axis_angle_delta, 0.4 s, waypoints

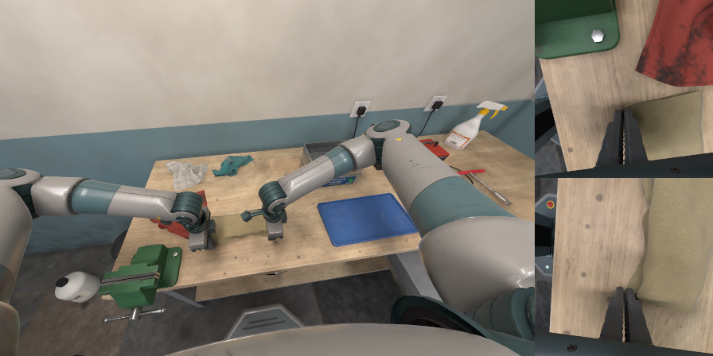R 420 -68 913, 0 0 -100, 100 0 0, 4. L 416 161 915, 0 -1 -100, 100 1 0, 4. Base. Head -8 48. Camera 134 -10 1578, 66 -9 -75, -14 -99 0

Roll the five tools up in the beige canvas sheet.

right position: -2.1 -0.3 -0.2; rotation: -0.30 0.95 -0.01 0.4; gripper: 0.7
left position: -1.4 0.2 -0.2; rotation: 0.31 0.94 -0.14 0.4; gripper: 0.7
base: 0.0 0.0 0.0
